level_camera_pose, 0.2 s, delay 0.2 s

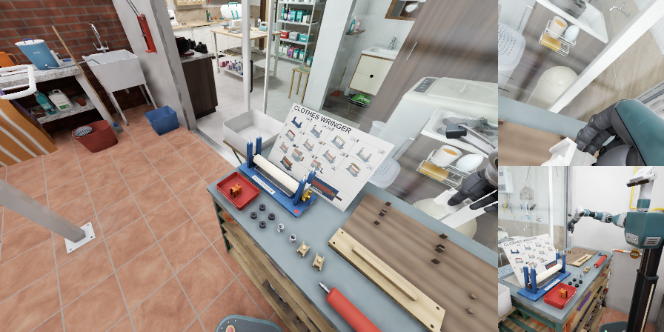R 514 364 238, 0 100 1, 93 -1 37, 20, tips 15 29 124, 20 64 125, 4 64 125, -12 58 122, -28 61 109. Base. Camera 637, 0 72 70, 100 0 0
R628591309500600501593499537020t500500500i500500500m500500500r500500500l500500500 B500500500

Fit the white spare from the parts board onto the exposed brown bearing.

R606584320500600501570500571005t502519494i501489496m500492497r500501500
